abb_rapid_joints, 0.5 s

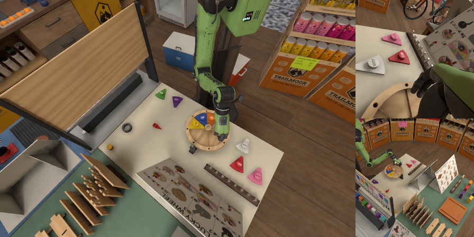R joints 10 7 114 -97 10, 481 -208 94, -16 -1 -99, 97 -18 -16, 49, tips 15 15 124, 24 79 125, 6 79 126, -10 40 66. Torso joints 806. Base. Camera 755 -440 849, -46 4 -89, 22 97 -6
MoveAbsJ [9.7,7.2,113.8,-96.5,10.3], vmax, fine, tool0;
g_MoveTo 48.7;
Set_thumb [15.0,15.0,124.1];
Set_index [23.8,78.5,125.1];
Set_middle [6.3,78.9,125.6];
Set_ring [-10.0,40.0,66.5];
Set_torso [806.3];
Set_base [0.0,0.0,0.0];

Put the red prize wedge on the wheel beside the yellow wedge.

MoveAbsJ [22.0,1.7,88.5,-76.3,1.8], vmax, fine, tool0;
g_MoveTo 48.6;
Set_thumb [15.2,14.5,124.1];
Set_middle [5.6,79.0,125.0];
Set_ring [-9.7,40.0,66.1];
